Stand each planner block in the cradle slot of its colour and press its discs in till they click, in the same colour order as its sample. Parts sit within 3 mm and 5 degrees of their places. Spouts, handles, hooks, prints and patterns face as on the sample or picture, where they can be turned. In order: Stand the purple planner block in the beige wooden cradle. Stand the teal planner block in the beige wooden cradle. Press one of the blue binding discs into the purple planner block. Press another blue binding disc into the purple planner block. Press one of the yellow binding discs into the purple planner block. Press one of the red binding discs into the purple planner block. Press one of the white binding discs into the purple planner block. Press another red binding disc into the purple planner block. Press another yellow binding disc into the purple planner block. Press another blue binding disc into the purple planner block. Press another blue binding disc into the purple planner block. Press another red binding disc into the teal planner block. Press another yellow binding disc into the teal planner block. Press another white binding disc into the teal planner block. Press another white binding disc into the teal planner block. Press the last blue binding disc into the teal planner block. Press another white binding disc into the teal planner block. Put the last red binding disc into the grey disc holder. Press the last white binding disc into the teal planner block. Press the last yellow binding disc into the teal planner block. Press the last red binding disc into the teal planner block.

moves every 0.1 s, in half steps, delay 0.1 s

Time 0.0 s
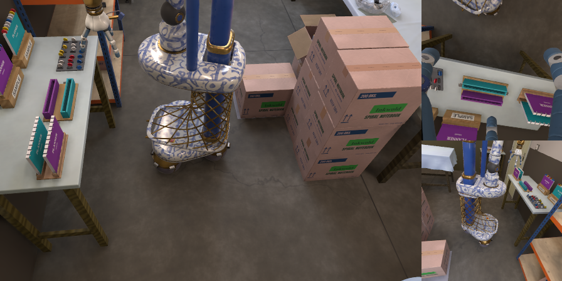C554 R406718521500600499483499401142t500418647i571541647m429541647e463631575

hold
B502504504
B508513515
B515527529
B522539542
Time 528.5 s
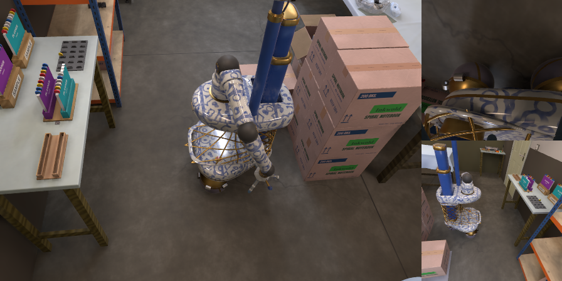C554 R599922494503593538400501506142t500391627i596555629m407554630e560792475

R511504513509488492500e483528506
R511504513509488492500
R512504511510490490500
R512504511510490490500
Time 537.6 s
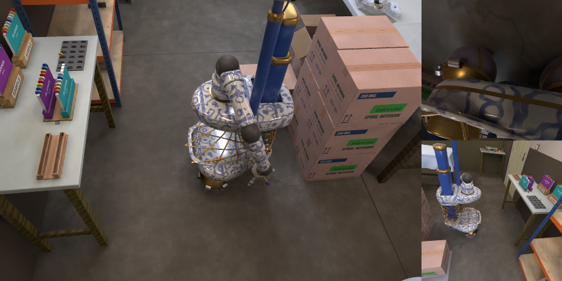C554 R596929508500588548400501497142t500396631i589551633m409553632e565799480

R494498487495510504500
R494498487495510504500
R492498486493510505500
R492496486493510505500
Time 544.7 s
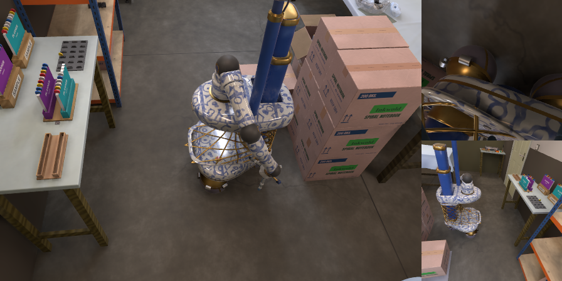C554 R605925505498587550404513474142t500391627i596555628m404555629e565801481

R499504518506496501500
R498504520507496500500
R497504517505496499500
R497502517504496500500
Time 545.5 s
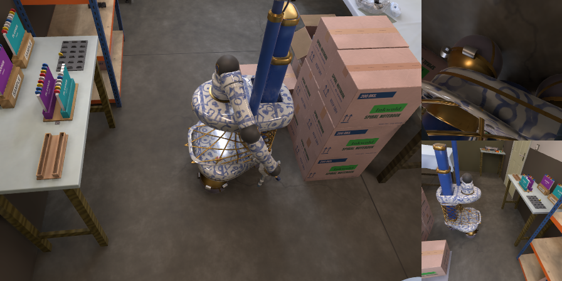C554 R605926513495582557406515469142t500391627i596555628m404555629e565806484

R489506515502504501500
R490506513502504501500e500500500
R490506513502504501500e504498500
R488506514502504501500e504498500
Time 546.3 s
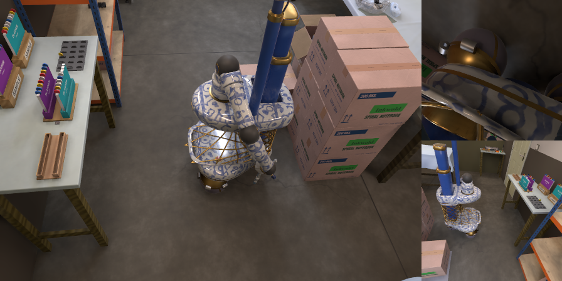C554 R600929519497581559404515474142t500391627i596555628m404555629e565806484

hold
hold
hold
R499500502
R498500503
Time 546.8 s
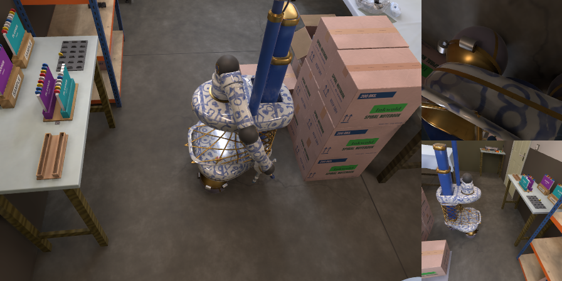C554 R599930520497580560404515475142t500391627i596555628m404555629e564807484

R498500503
hold
hold
R497498501
R496498502
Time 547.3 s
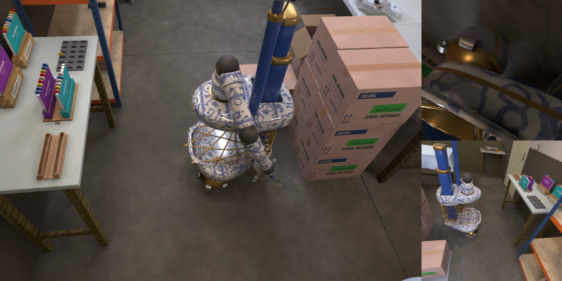C554 R599930520497580560404515475142t500391627i596555628m404555629e564807484

R496500502
hold
hold
hold
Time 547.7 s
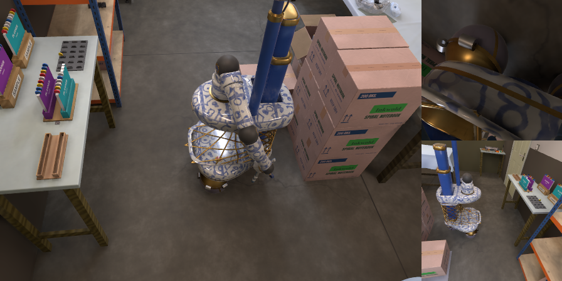C554 R599930521497580560404515475142t500391627i596555628m404555629e564807484

Rt500505504i495497504m505497504
hold
Ri495497504
Rt500503502i499500501m500499500
Rt500505503i496498503m504498503
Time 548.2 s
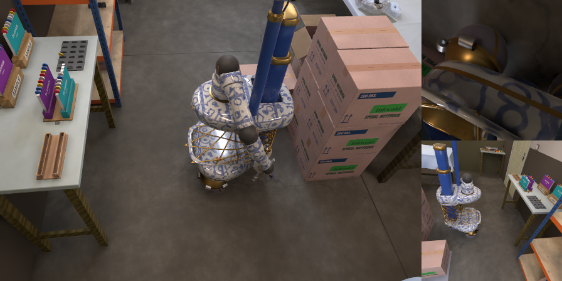C554 R599930521497580560404514475142t500395631i591553632m409553632e564807484

Rt500508505i493496506m508496506
Rt500508505i491494507m509495507
Rt500506504i492495506m509495506
Rt500495497i502501498m499501498
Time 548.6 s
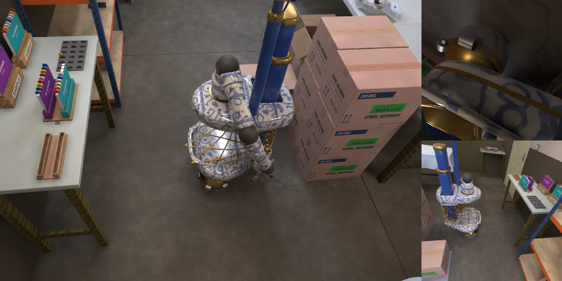C554 R599929521497580560404514475142t500404636i587550636m413550635e564807484

Ri502502497m498502497
Ri502503496m497502497
hold
Ri501501499m499501499
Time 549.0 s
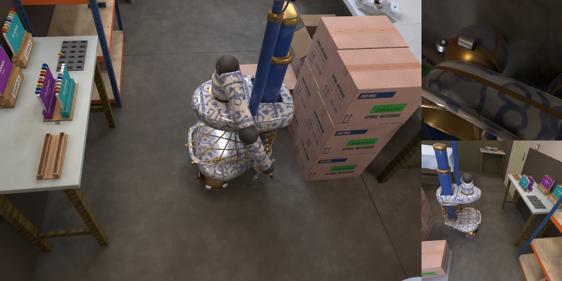C554 R599930521497580560404514475142t500398633i588551634m411551633e564807484

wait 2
R499498495497502501500
R499498490496504502500
R498498487496504502500
R500500500500500500500
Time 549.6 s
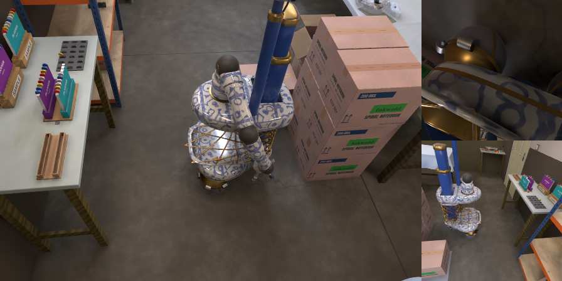C554 R598929520497581559404513477142t500398632i589551633m412551633e564806484

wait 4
Ri499499500m501499500
Rt500501501i498498502m502498502
Rt500504503i494496505m506496505
Rt500501501i500500501m500500501
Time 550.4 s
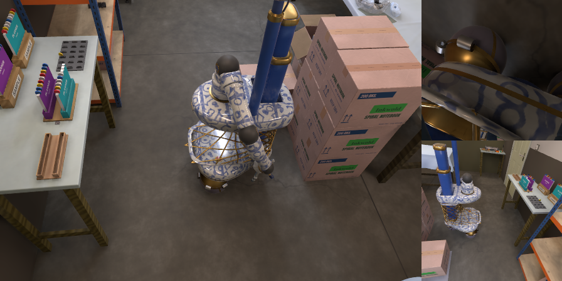C554 R598929520497581559404513476142t500398633i587550634m413550634e564806484

Ri501501499m500500499
Rt500499500
hold
Rm500501500
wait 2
R499500495497502501500
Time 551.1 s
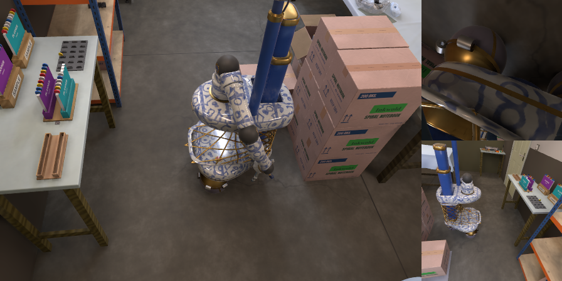C554 R598929520497581559404513476142t500399634i588550634m413551634e564806484

R498498492497504501500
R497498489496504502500
R497500489496504502500
R497500489496506502500
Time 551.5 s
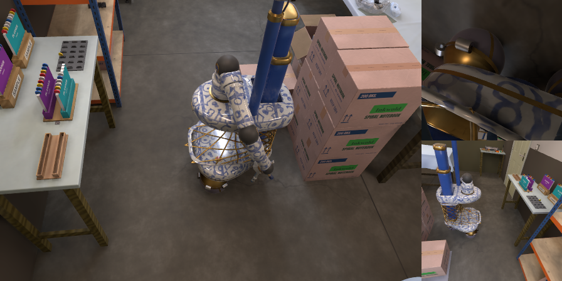C554 R598929518497582557403512478142t500399634i588551634m413551634e564805483

R498498487496506502500m500499500
R498498487496504502500
R497498489496504502500
R497498489496506502500
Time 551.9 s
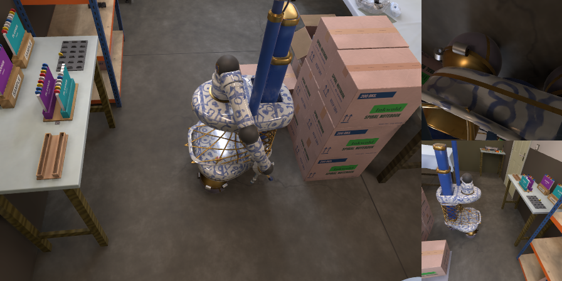C554 R597929516498583555402509482142t500399634i588551634m413550634e564803482

R497498489496506502500
R498500487496506502500
R496500486495508504500
R495500485495508504500
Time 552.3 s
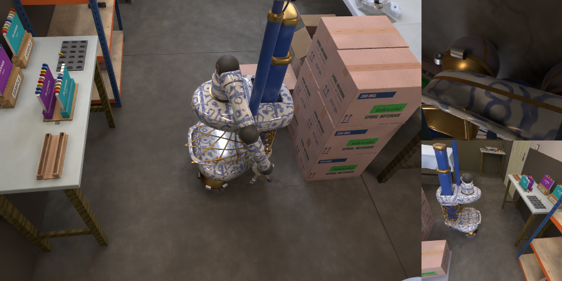C554 R597929513499585553401507486142t500399634i588551634m413550634e564802481

R494498487495508504500
R495498488495510504500
R495498488494510506500
R494498487494508506500
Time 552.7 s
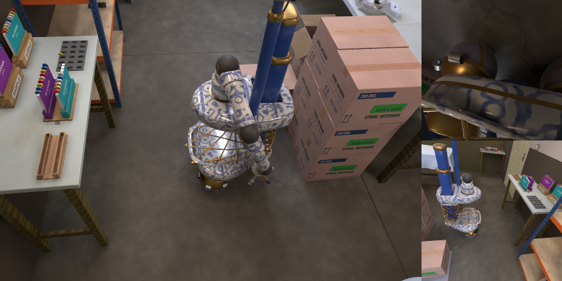C554 R596929510499586550400503493142t500399634i588551634m413550634e564800480

R495498485495508504500
R496498486495510504500
R495498488495510504500
R493498489494508506500
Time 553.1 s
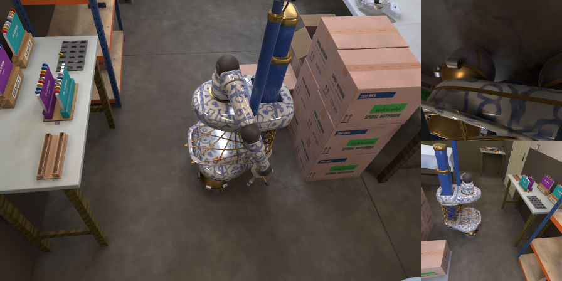C554 R595929507499588547400500500142t500399634i588551634m413550634e564798479

R494498487493508505500
R494498487493510505500
R492496486493512505500
R492496486494512506500
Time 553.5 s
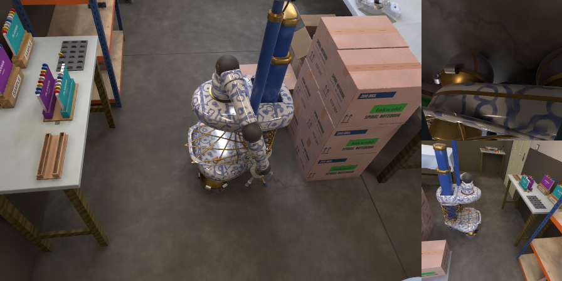C554 R593928505499590543400496507142t500399634i588551634m413550634e566796479

R492496486494510506500
R491496488493510505500
R491496488493510505500
R491496488493510505500
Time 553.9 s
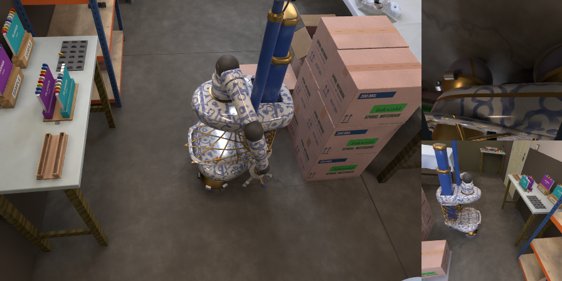C554 R591928502499592539401493515142t500399634i588551634m413550634e567793478

R493496489493510505500e500490496
R497496494e496494495
Re497498498
R500498500500502500500
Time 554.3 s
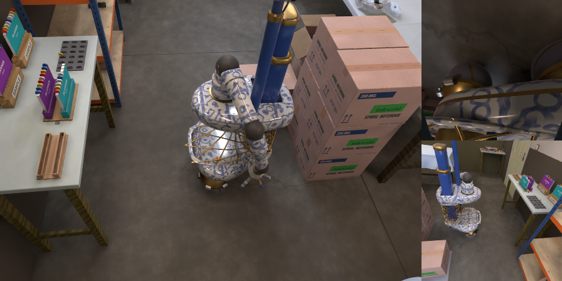C554 R590927500499594535403491521142t500399634i588551634m413550634e567790477

hold
Rt500498498i502501499m498502499
Rt500493493i507504495m492505495
Rt500492493i508504495m492505495
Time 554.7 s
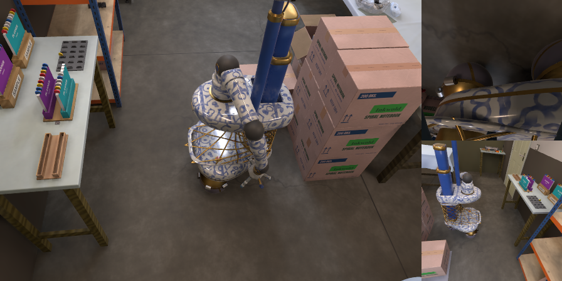C554 R590927500499594535403491521142t500398633i589551634m411551634e567790477

Rm495503496
hold
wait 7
R500500500
Re494504499
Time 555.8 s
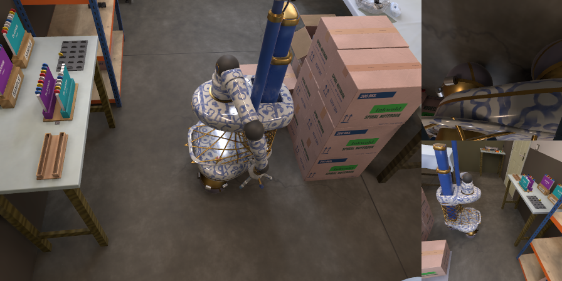C554 R590927500499594535403491521142t500391627i596555629m405555629e567790477

Re486506497
R499500497
R501498494499500502500
R503494490497500501500
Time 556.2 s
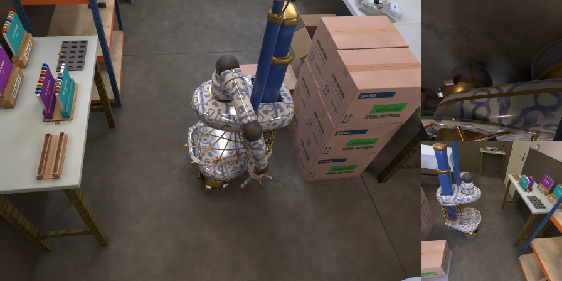C554 R590927499499594535403491521142t500391627i596555629m405555629e565791477

R504492489497500501500
R505492487497500501500
R506490485496502502500
R506488485495502501500
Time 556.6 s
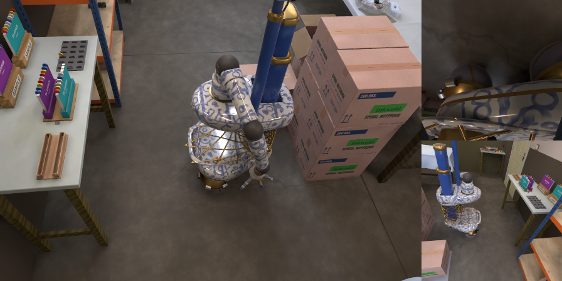C554 R591926497498594534403491522142t500391627i596555629m405555629e566789477

R506486485
R507486483496500500500e500484496
R507484483495500501500e500486496
R504484484e502484497
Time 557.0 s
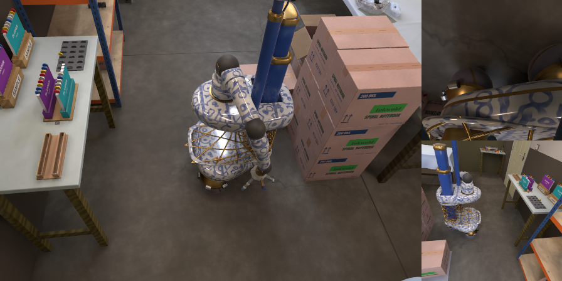C554 R592923494498595531403491523142t500391627i596555629m405555629e568786476

R502484485497502501500e506484497
R502484485496502500500e505482496
R502484485495502501500e500484496
R502488489
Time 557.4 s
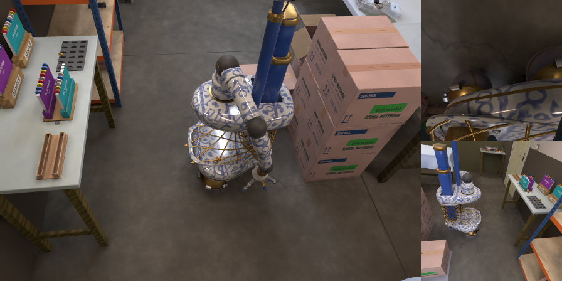C554 R593920490498596528403491524142t500391627i596555629m405555629e568782475

hold
hold
hold
R504494505502492492500
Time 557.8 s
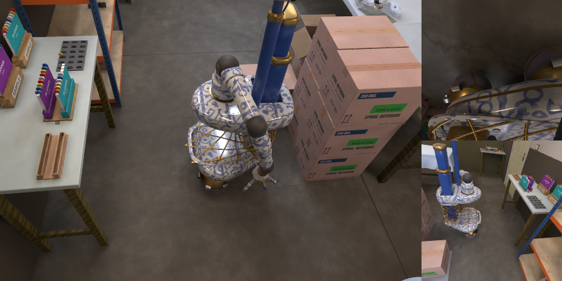C554 R593918489497596527404490525142t500391627i596555629m405555629e568781475

R509490512503486486500e488492493
R513486517506482481500e486492492
R516484521507480479500
R519484520508478477500
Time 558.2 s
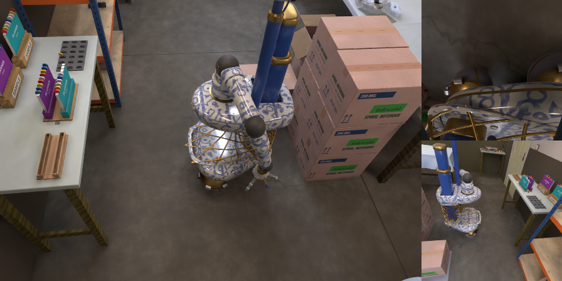C554 R596916492504595529401500514142t500391627i596555629m405555629e566780474

R519484520507478476500
R517484519507478476500
R516484521508478477500
R516486521508478477500
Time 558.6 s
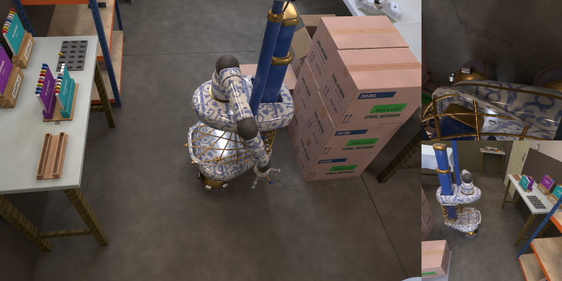C554 R600913496514592535401516498142t500391627i596555629m405555629e558780471

R517486519508480477500
R517484519508480477500
R517484519508480477500
R515486518507480479500
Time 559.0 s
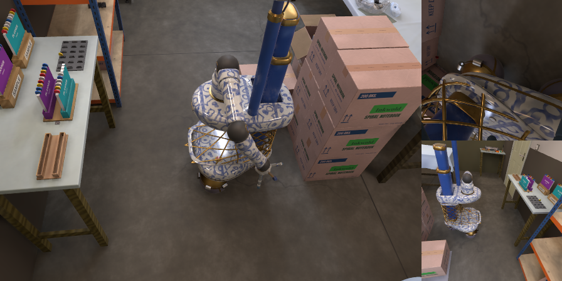C554 R603910500523587543407532485142t500391627i596555629m405555629e548784470

R513490514505484482500
R508494507503492490500
hold
R500500500501500498500
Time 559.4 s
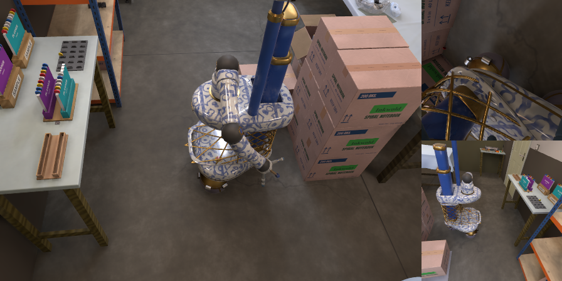C554 R606908503527583548412542477142t500391627i596555629m405555629e542789471

hold
hold
hold
R499498502e520486498
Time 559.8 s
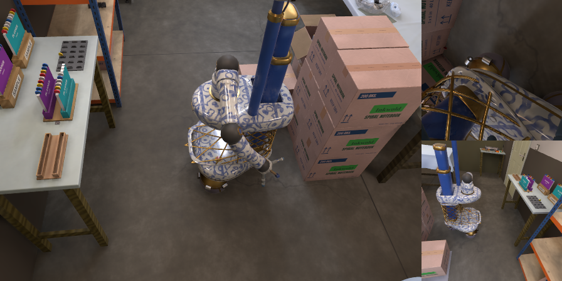C554 R606908502528583548412543477142t500391627i596555629m405555629e541789471

Re541474496
Re550470497
R502500501e548474500
Re543476502
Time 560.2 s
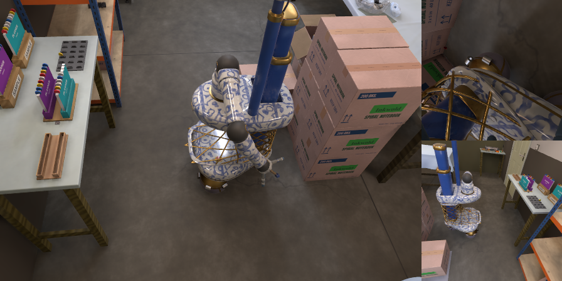C554 R606908503528583548412542477142t500391627i596555629m405555629e548785470

R501498498e542478503
Re541480505
Re544482507
R502500501e545484510
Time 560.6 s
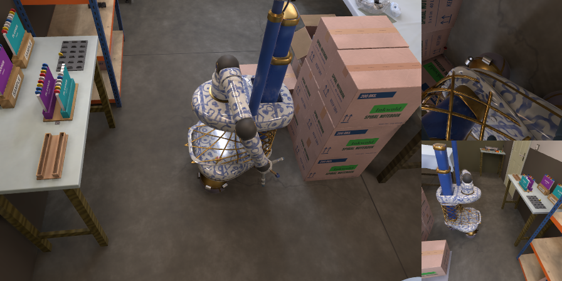C554 R606908503527583548412542477142t500391627i596555629m405555629e556780471

Re544482511
R503498506502498497500e533492510
R502500517504492493500
R500500523504488489500
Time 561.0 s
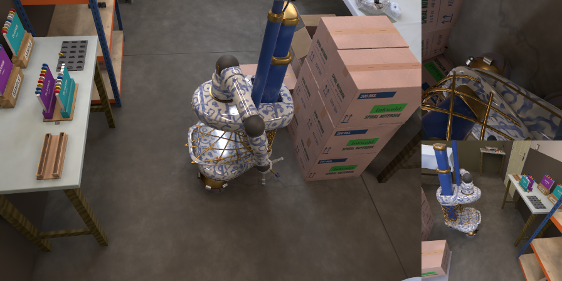C554 R606908504528583549413543476142t500391627i596555629m405555629e565778473

R499500525504486489500
R500500528504486489500
R502500529504488489500
R500502528506488490500
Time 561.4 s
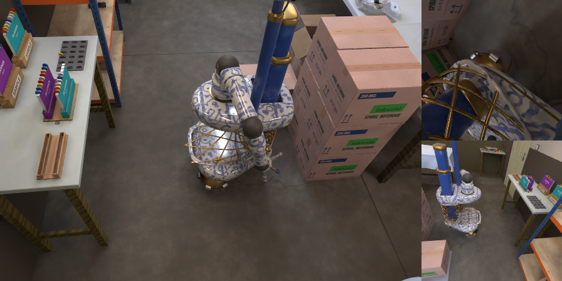C554 R606908509529579554420551469142t500391627i596555629m405555629e563780473

R498504524505490491500
R497508521503494495500
R494510519
R492512518
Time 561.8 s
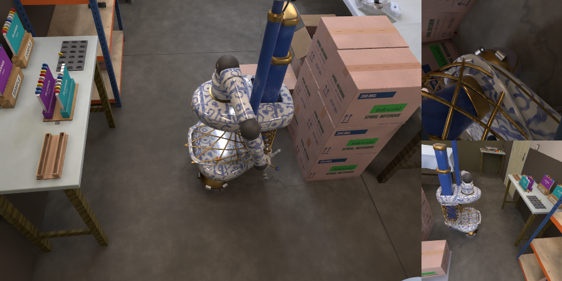C554 R606909514530576558424556466142t500391627i596555629m405555629e561784473

R492512518
R493512517
R491512516
R491512516
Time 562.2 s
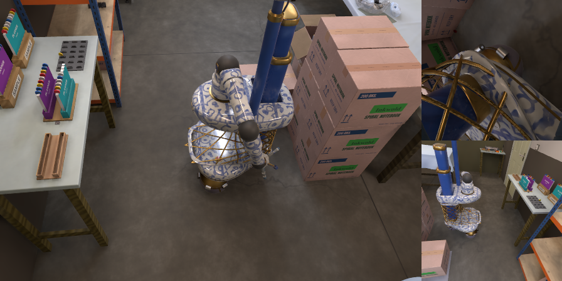C554 R604911518530576558424556466142t500391627i596555629m405555629e560786473

R491512516
R492512518
R492512518
R493512517
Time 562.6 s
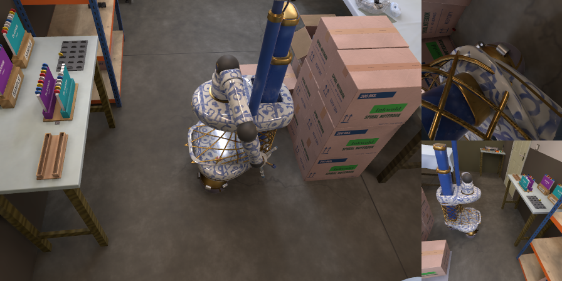C554 R602914521530576558424556466142t500391627i596555629m405555629e559789474

R491514516
R490512517
R491512516
R496508511
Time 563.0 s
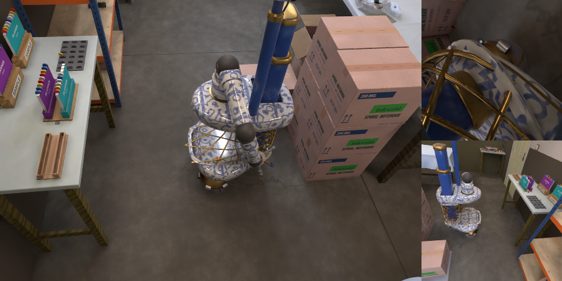C554 R601917525530576558424556466142t500391627i596555629m405555629e558792475

R497504505
hold
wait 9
Rt500505504i495497503m505497503
hold
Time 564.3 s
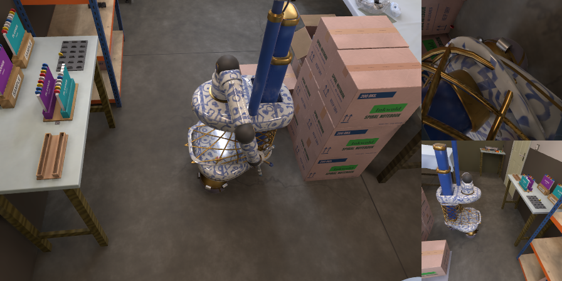C554 R600918526530576558424556466142t500391627i596555629m405555629e557794475

Rm505497503
Rt500505505i495498503m503498502
Rt500503502i497499502m503498502
Rt500506504i493496505m507496505
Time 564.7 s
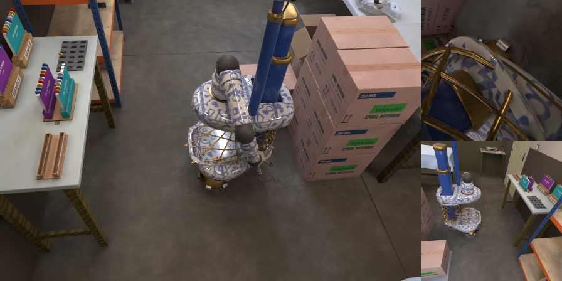C554 R600918526530576558424556466142t500396632i590551633m412551634e557794475

Rt500502502i499500501m501499501
Rt500500501m499501499
Ri501501499m497502498
Rm498502498
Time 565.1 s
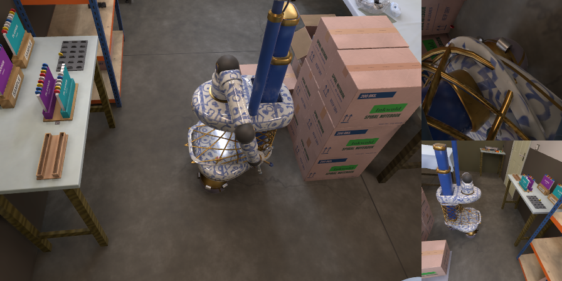C554 R600918526530576558424556466142t500400635i587550635m415549636e557793475

Rm499501499
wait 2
R497500501
R496500500
R496500500501498498500
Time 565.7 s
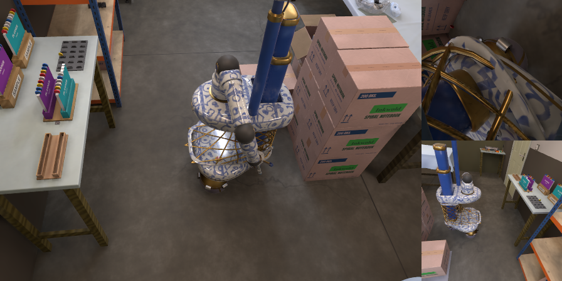C554 R600918526530576558424556466142t500399635i587550635m413550634e557794475

hold
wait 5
Rt500505503i497498503m504498504
hold
hold
